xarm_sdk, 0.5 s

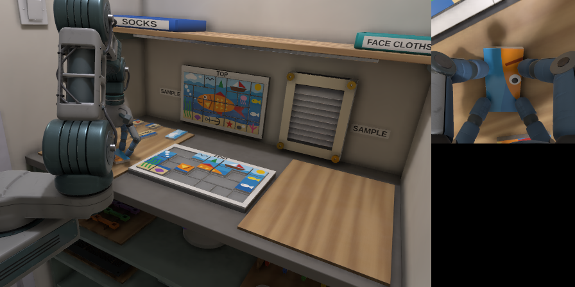R 441 51 35, 0 0 -100, -32 95 0, 55, tips 0 -37 156, 38 0 156, 0 37 156, -38 0 156. Base. Camera -266 -631 455, 84 40 -37, 45 -89 6
arm.set_servo_cartesian([440.6, 50.6, 35.2, 179.8, -0.1, -161.4])
arm.set_gripper_position(291)
arm.move_thumb(0.0, -36.9, 155.8)
arm.move_index(37.7, 0.0, 156.3)
arm.move_middle(0.0, 37.0, 156.4)
arm.move_ring(-37.5, 0.0, 156.2)
base.move(0.0, 0.0, 0.0)

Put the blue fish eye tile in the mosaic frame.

arm.set_servo_cartesian([459.2, 8.9, 61.1, 179.9, 0.2, -155.7])
arm.set_gripper_position(213)
arm.move_thumb(0.0, -23.9, 151.5)
arm.move_index(16.9, 0.0, 148.8)
arm.move_middle(0.0, 16.1, 148.8)
arm.move_ring(-15.6, 0.0, 147.9)
